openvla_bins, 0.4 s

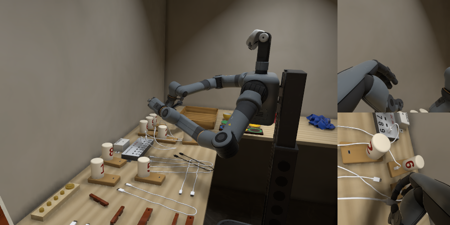R 15 38 1759, 30 75 59, -88 45 -13, 0, tips 16 34 107, 25 56 109, 6 45 64, -13 42 57. L -66 -41 1483, -1 11 99, 78 62 -6, 34, tips 17 -22 123, 26 -72 124, 6 -72 125, -13 -40 67. Base. Camera 607, 3 -96 -26

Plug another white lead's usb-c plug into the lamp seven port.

128 124 102 141 164 209 0 128 128 128 128 128 128 128 128 128 128 128 128 128 128 128 128 128 128 90 128 128 128 128 128 128 128 128 128 128 128 128 128 128 128
